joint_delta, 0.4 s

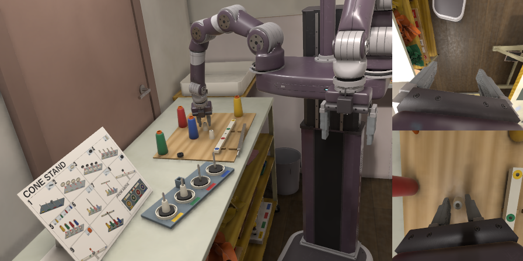R joints 101 63 31 75 -96 16 -33, -82 -596 45, -30 -14 -94, -44 90 0, 36. L joints -1 26 10 102 0 43 1, 457 180 347, 0 0 -100, 0 100 0, 94. Torso joints 890. Base. Camera 1331 353 795, -74 -53 -42, -52 84 -13

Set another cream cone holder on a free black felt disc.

R500510503488496500504500 B500500500
